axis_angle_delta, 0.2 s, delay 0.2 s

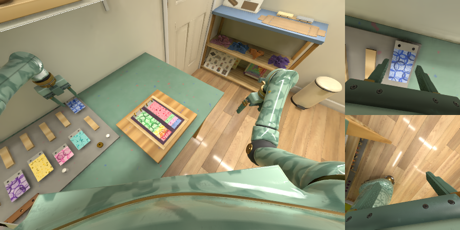R 439 -457 15, 0 0 -100, 0 -100 0, 110. L 581 492 52, 0 0 -100, 71 -71 0, 65. Base. Camera 144 -7 532, 51 -6 -86, -11 -99 0

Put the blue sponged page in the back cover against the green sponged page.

left position: -0.1 -0.2 -1.3; rotation: 0.82 -0.13 0.56 0.1
base: 0.0 0.0 0.0
